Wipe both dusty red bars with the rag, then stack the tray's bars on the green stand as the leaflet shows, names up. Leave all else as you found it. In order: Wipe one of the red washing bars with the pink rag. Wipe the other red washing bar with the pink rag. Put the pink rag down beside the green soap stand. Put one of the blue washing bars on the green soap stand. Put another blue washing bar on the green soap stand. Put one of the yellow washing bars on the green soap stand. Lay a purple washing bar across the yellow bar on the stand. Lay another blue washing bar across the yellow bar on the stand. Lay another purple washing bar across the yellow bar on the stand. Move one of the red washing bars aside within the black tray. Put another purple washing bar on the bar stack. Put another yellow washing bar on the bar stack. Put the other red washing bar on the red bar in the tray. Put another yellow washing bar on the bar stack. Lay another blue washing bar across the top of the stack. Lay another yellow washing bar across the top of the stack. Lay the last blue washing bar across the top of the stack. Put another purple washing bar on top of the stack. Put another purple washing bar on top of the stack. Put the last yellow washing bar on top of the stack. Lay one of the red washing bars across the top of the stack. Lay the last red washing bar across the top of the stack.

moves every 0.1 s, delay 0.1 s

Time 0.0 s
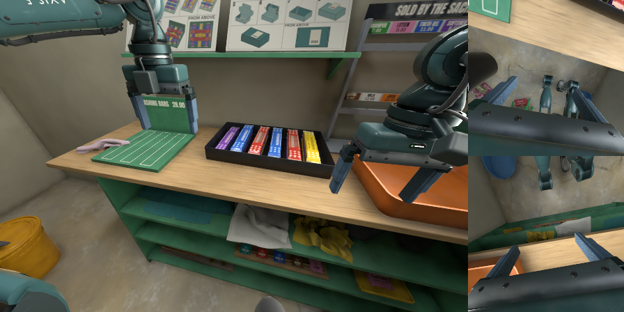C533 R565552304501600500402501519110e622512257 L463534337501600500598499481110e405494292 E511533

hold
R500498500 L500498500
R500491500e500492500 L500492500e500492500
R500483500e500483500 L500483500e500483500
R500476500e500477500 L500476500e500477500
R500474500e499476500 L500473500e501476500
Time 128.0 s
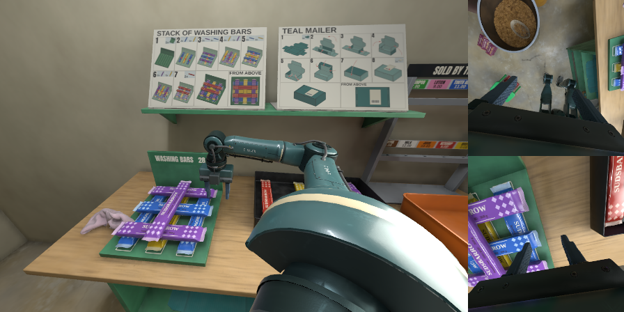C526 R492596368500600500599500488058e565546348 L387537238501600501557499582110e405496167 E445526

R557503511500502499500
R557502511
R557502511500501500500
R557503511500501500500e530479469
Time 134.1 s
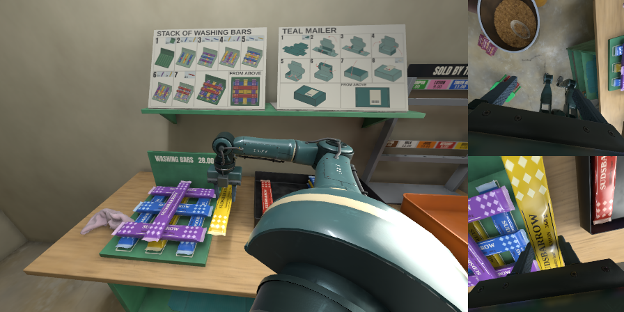C526 R488595362501600500599500487046e561549349 L387537238500600501557499582110e405496167 E445526

R442499500500499501500e442521517
R440499503501498501500e439514513
R441498505
R442499506
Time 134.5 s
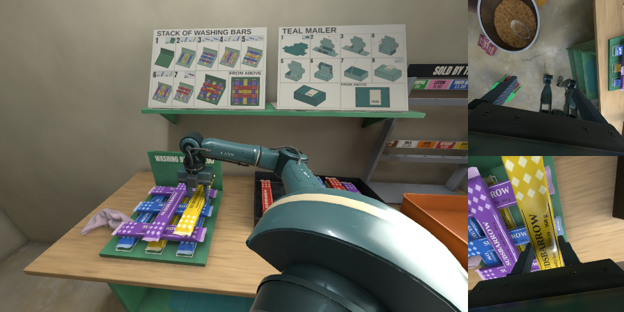C526 R463595363500600500599500488046e537556355 L387537238500600501557499582110e405496167 E445526

R442499507500499500500
R442499507
R442499507501499501500
R443500508501499501500
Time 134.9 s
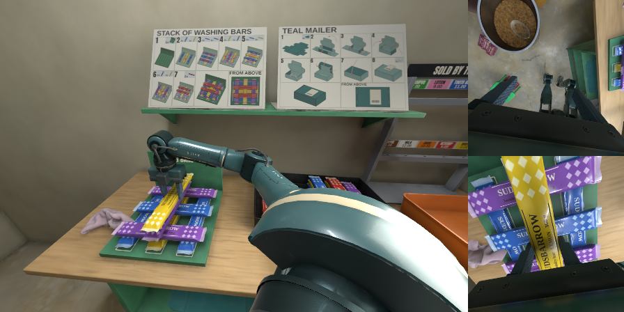C526 R439595366501600500599499489046e512557353 L387537238500600501557499582110e405496167 E445526

R445501508
R453504507501499500500
R462506506
R477510504
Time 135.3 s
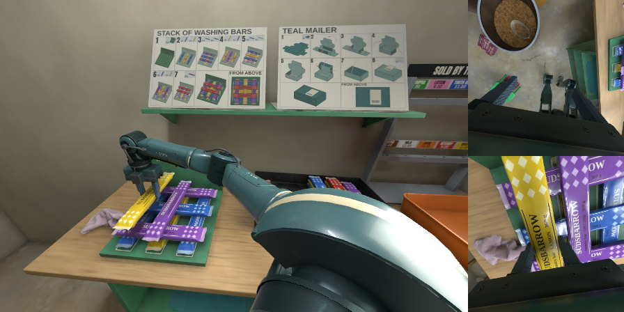C526 R420597368501600500600499491046e490553345 L387537238500600501557499582110e405496167 E445526

R489512503
R498510502
R500505502500500501500
hold
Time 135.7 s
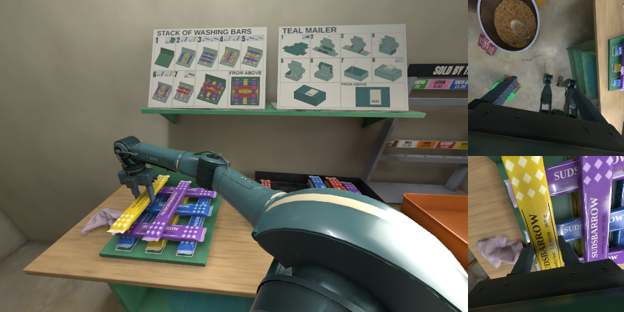C526 R417601369501600500600499491046e487554342 L387537238500600501557499582110e405496167 E445526

hold
R500499500
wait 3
R501503500
R501508500
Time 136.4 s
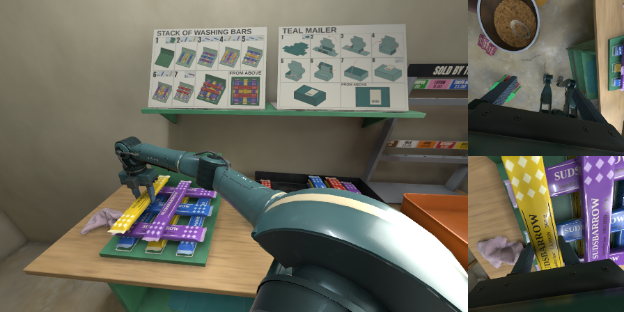C526 R417602369500600500600500491046e487555343 L387537238501600501557499582110e405496167 E445526

R501513500
R500513500500499500500
R500509500
R500505500500500500512
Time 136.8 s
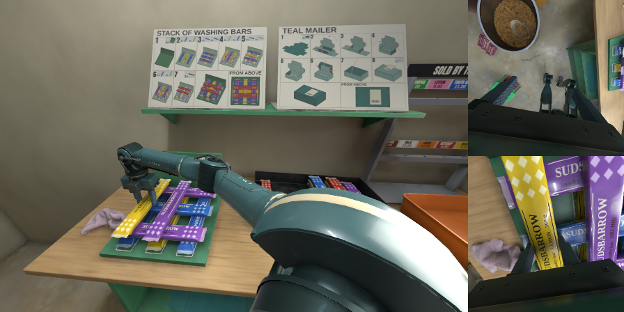C526 R417607369500600500600500491046e487557342 L387537238501600501557499582110e405496167 E445526

R500503500
hold
hold
hold
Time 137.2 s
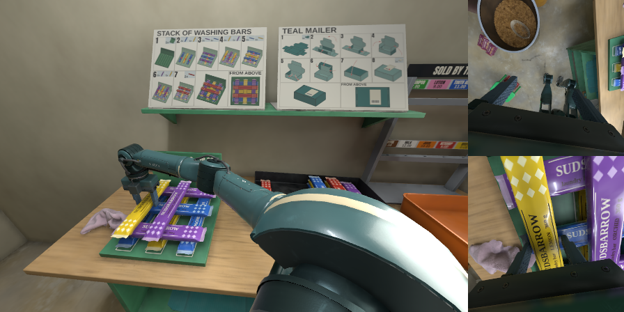C526 R417608369500600500600500491058e487557342 L387537238501600501557499582110e405496167 E445526

hold
R500494500
R501486500
R506475500
R514469500
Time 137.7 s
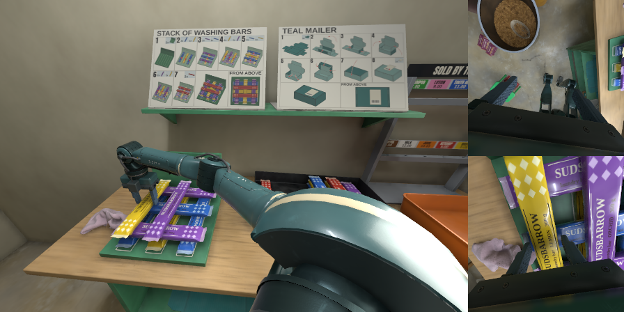C526 R418602369500600500600500491058e488555343 L387537238501600501557499582110e405496167 E445526

R529472500
R543479500
R554488501499500500500
R557494501
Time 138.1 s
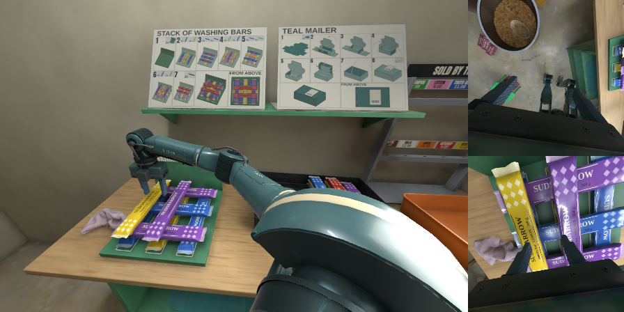C526 R433593369500600501600500491058e505555352 L387537238501600501557499582110e405496167 E445526

R558499500
R558500500
R558501500
R558501500499501499500
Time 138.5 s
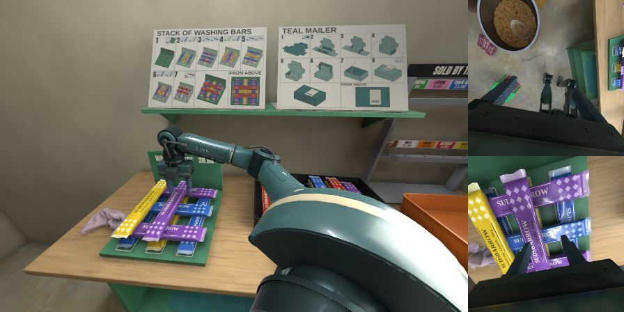C526 R457592370500600501600500491058e530555355 L387537238501600501557499582110e405496167 E445526

R558502500
R558502501
R558502501
R557501500
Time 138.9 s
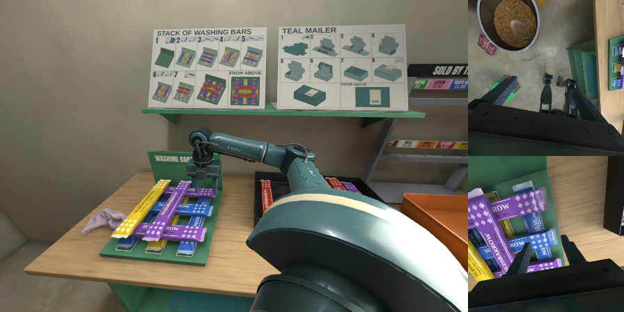C526 R481593370500600501600500490058e553551352 L387537238501600501557499582110e405496167 E445526

R557501500
R557501501
R557501502500501500500
R557501502
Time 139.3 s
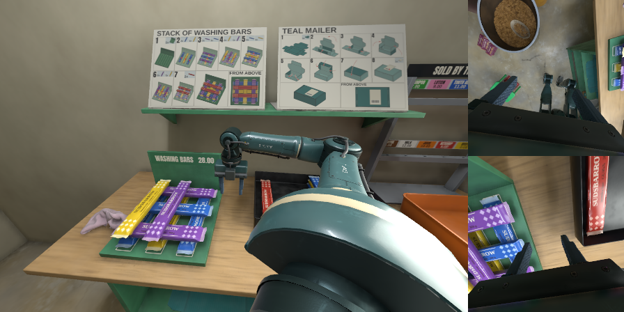C526 R505594370500600501599500490058e575540342 L387537238501600501557499582110e405496167 E445526

R557501502
R557500503
R557500503e528479464
R558500504499501499500e523483466
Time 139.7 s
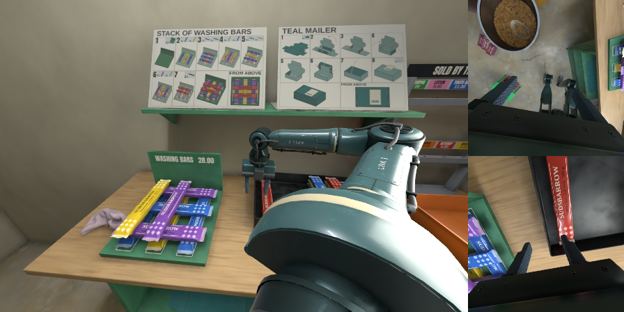C526 R528594371500600501599501489058e589529327 L387537238501600501557499582110e405496167 E445526

R557500505e520486467
R557500505e517489469
R557499505e515493471
R558499506
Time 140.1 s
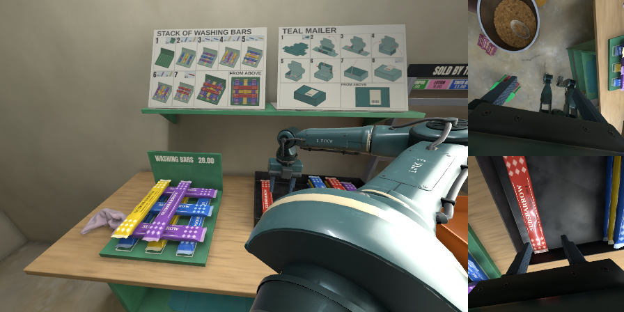C526 R552594373500600500599500488058e596524314 L387537238501600501557499582110e405496167 E445526

R557499506501501499500
R557499506
R557499505
R557500505e506504487
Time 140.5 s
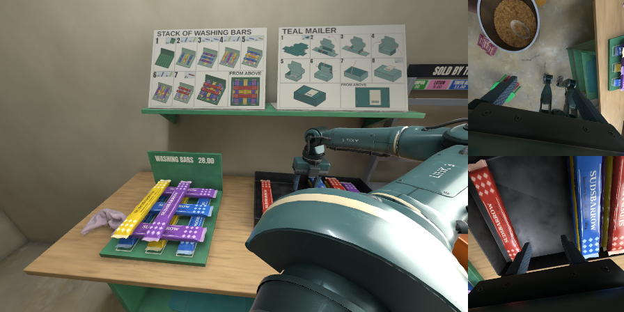C526 R576594375500600500599500488058e599523305 L387537238501600501557499582110e405496167 E445526

R557500505e505507492
R557500506e503506496
R556499506500500499500e502507499
R553499505
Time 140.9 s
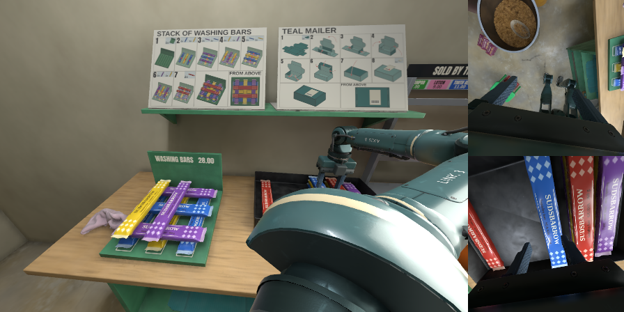C526 R599594377499600500599501488058e601525303 L387537238501600501557499582110e405496167 E445526

R546500504500501499500
R538501503
R527502503500500499500
R519502502
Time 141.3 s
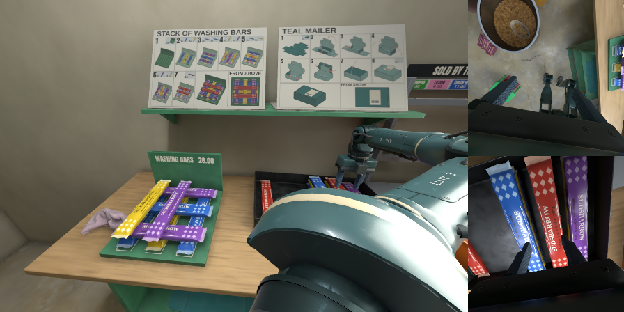C526 R615594379499600500599501487058e601528305 L387537238501600501557499582110e405496167 E445526

R509503501
R503503500
R500503501
R500503500
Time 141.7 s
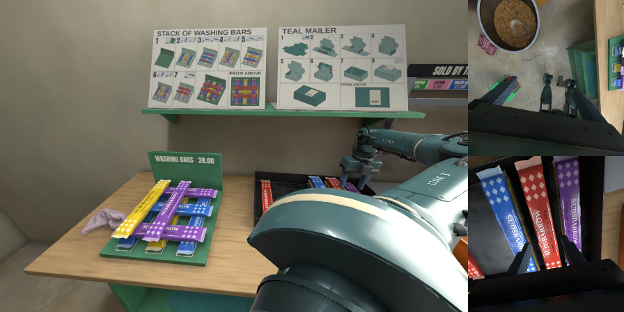C526 R618595379500600500599500487058e601529306 L387537238501600501557499582110e405496167 E445526

hold
hold
hold
R500506500
R499514500
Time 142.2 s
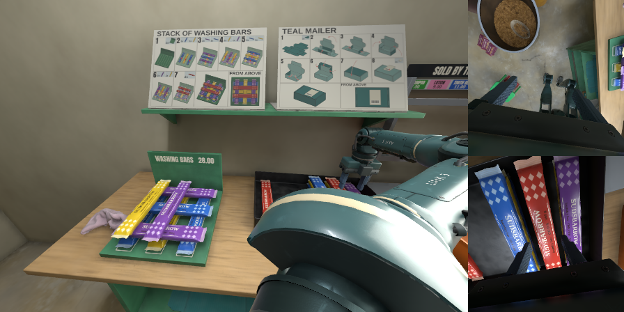C526 R618596379500600500599500487058e601529306 L387537238501600501557499582110e405496167 E445526

R499526500
R500532500
R500530500
R500522500e501513504
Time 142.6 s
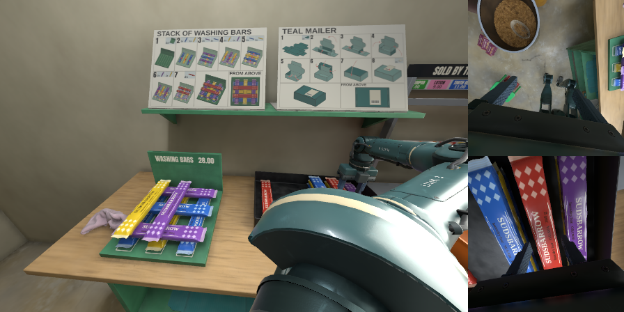C526 R618607379500600500599500487058e601533308 L387537238501600501557499582110e405496167 E445526

R500512500e501509502
hold
R500500500
hold
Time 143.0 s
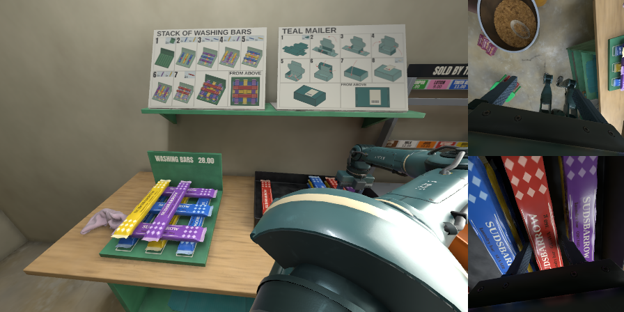C526 R618611379500600500599500487058e601536308 L387537238501600501557499582110e405496167 E445526

R500500500499500500460
R500500500499500500460
R500500500500500500460
R500500500500500500460
R500499500500500500490
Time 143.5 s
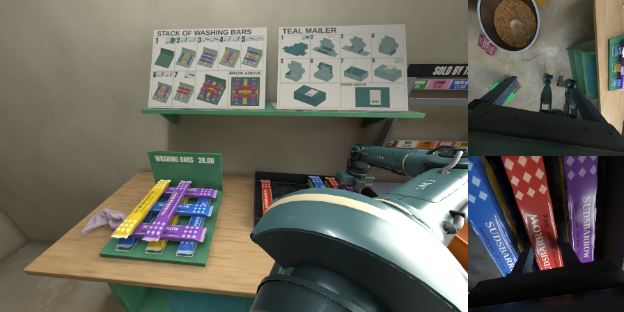C526 R618611379500600499599500487046e601536308 L387537238501600501557499582110e405496167 E445526

R500493500500500500490
R499485500500500500490
R496474501
R490468501
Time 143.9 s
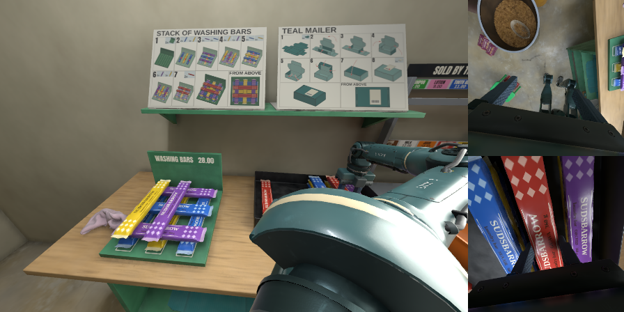C526 R617606379500600499599500487046e601533308 L387537238500600501557499582110e405496167 E445526

R475469504
R459477506
R448488507e497491502
R444495507e497498506
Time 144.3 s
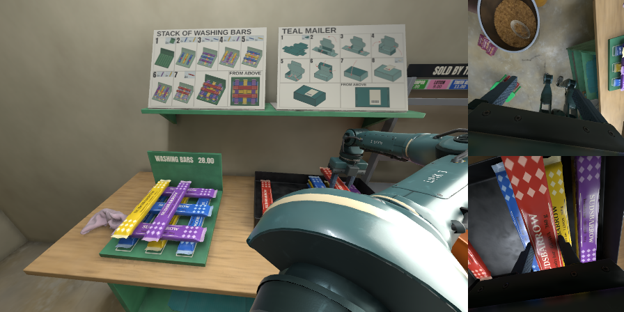C526 R603597381501600499599499487046e600527307 L387537238500600501557499582110e405496167 E445526

R442499508
R442500509500500501500
R441500508
R442499508
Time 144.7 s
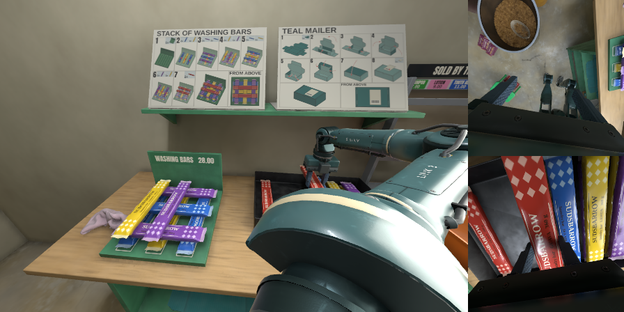C526 R579597384500600499599500487046e597526313 L387537238500600501557499582110e405496167 E445526

R442499508
R443500508e487508524
R443501507e486512525
R446502507e484514526
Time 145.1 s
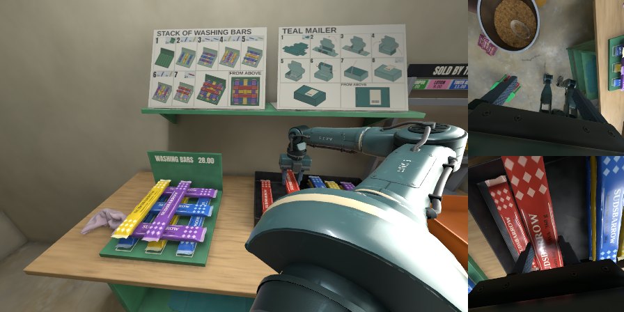C526 R555597388501600499599499487046e591529323 L387537238500600501557499582110e405496167 E445526

R454505506500500501500
R464509505
R478511503
R490512501
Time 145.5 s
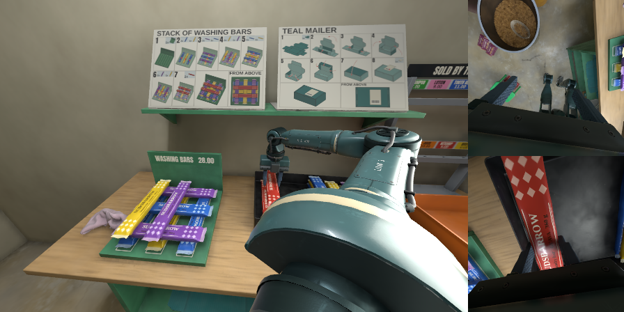C526 R540601390500600499599500487046e585533332 L387537238501600501557499582110e405496167 E445526

R498509500
R500505499
R500502500
R500501500
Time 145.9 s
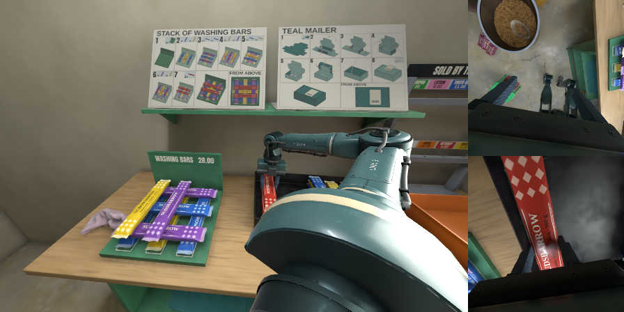C526 R539604390500600499599500486046e585534332 L387537238501600501557499582110e405496167 E445526

hold
hold
hold
R500504498
R500511497
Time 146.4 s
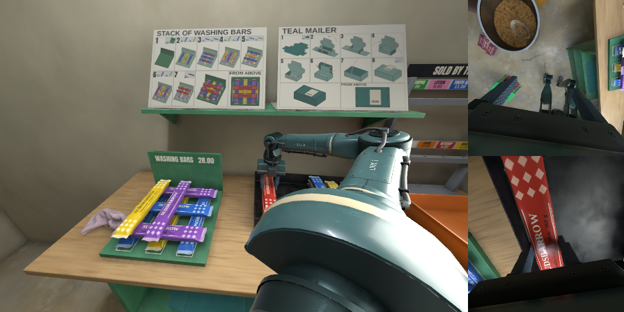C526 R539605390500600499599500487046e585534332 L387537238501600501557499582110e405496167 E445526

R500520498
R500525499501499500500
R500524500
R500518500
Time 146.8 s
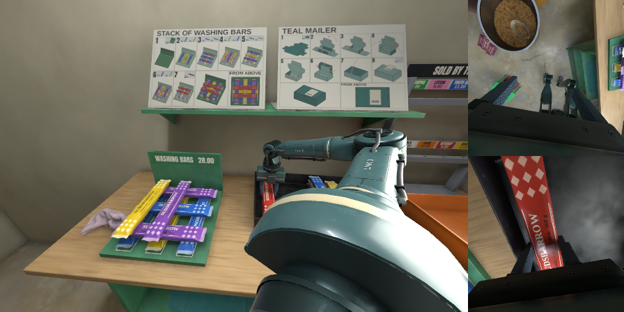C526 R539614389500600500599500487046e583535334 L387537238501600501557499582110e405496167 E445526

R500510500
R500506500500500500512
hold
hold
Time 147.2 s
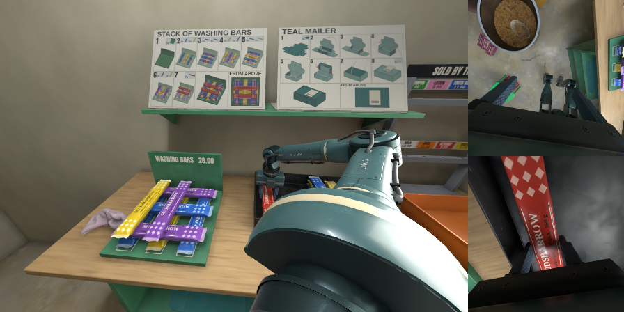C526 R539618390500600500599500487058e583535335 L387537238500600501557499582110e405496167 E445526

hold
R500498499
R500494500
R500487500
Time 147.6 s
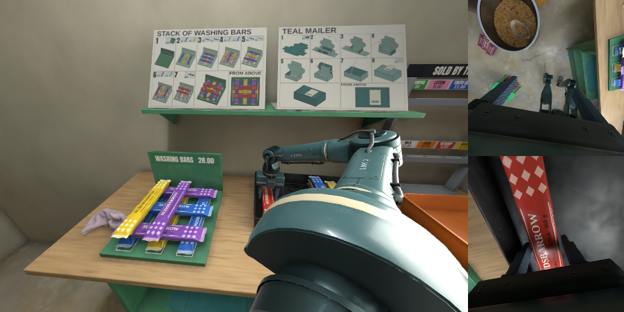C526 R539617389500600500599500487058e583535334 L387537238501600501557499582110e405496167 E445526

R500475500
R501466500
R505466499e508496491
R512471498e510497489
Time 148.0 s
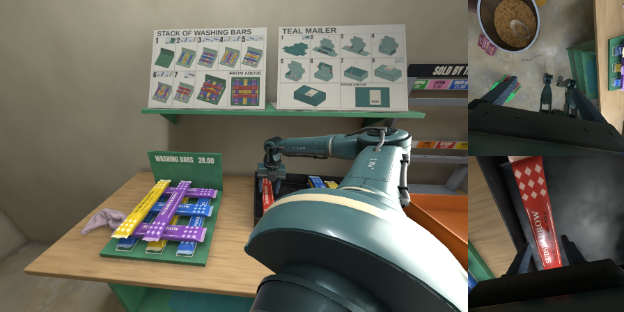C526 R540605389500600500599500487058e585533332 L387537238501600501557499582110e405496167 E445526

R527479497
R542487495
R551494493
R554498493
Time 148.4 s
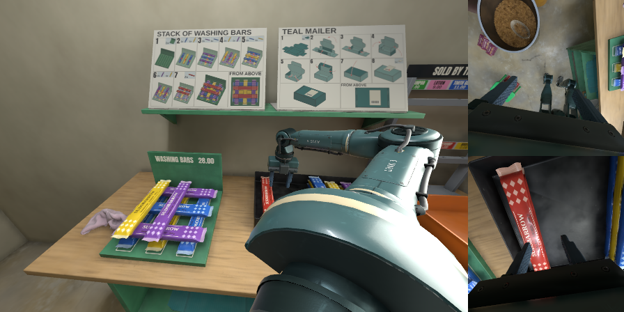C526 R555599387500600500599500487058e592529323 L387537238501600501557499582110e405496167 E445526

R556500492500501499500e514492475
R556500493e513496476
R555499492e511498479
R555500492e509498481
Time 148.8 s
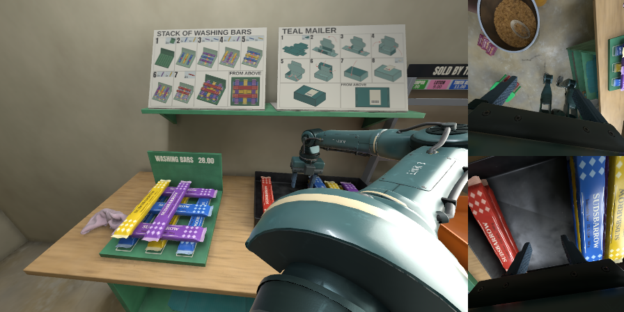C526 R578599384500600500599500486058e597526313 L387537238501600501557499582110e405496167 E445526

R555500492e508501484
R556500493
R554500493
R551500493
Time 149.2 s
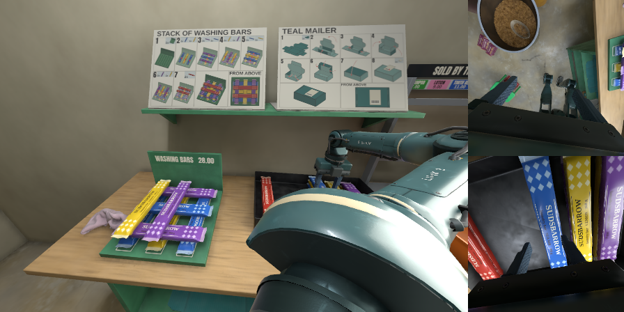C526 R600599381500600500599500487058e600527307 L387537238500600501557499582110e405496167 E445526

R544500494
R536501495
R525503497
R515504498500500499500
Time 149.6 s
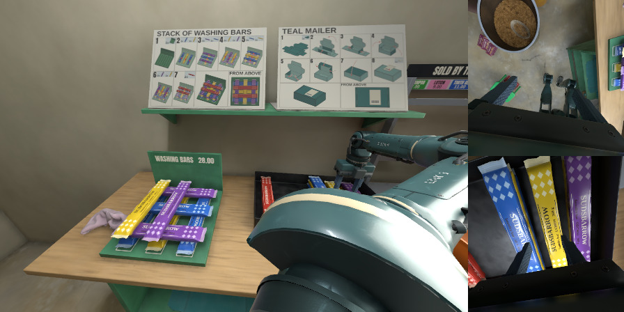C526 R616599379499600500599501487058e601529306 L387537238501600501557499582110e405496167 E445526

R507505499
R503504500
R500503501
R500503500
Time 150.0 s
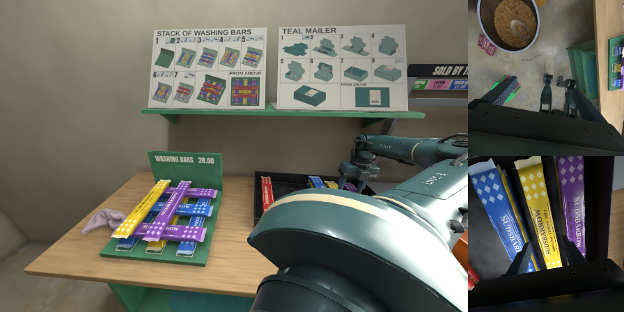C526 R618601379500600500599500487058e601529307 L387537238501600501557499582110e405496167 E445526

hold
hold
hold
R500506501e501506501
R500514501
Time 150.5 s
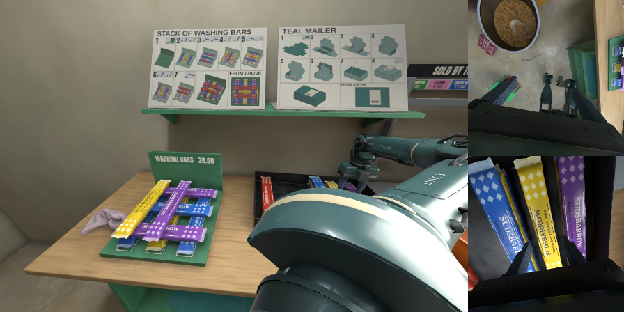C526 R618602378500600500599500487058e601530307 L387537238501600501557499582110e405496167 E445526

R499525501
R500532501
R500530501
R500523500
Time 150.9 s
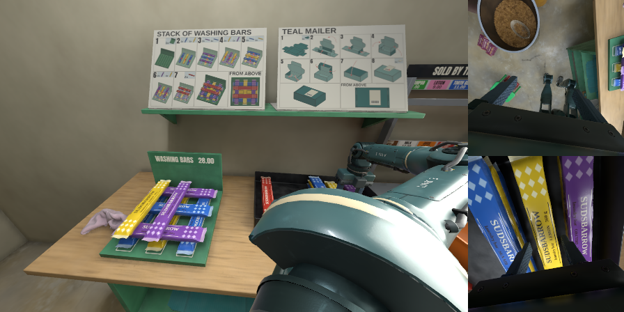C526 R618612379500600500599500487058e601535309 L387537238501600501557499582110e405496167 E445526

R499512500
R500504500
hold
hold
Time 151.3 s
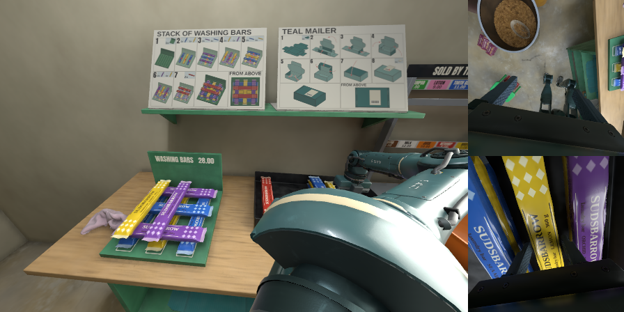C526 R618617379500600500599500487058e600537310 L387537238501600501557499582110e405496167 E445526

R500499500500501500460
R500499500499501500460
R500500499499500500460
R500500500500499500460
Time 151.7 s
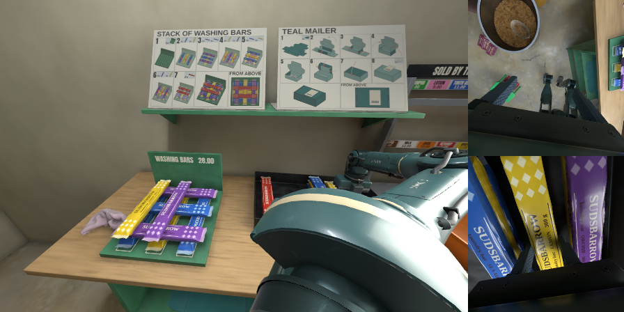C526 R618617379500600500599500486047e600537310 L387537238501600501557499582110e405496167 E445526

R500499500500500500490
R500494500500500500490
R500486500500500500490
R500473500e501490493
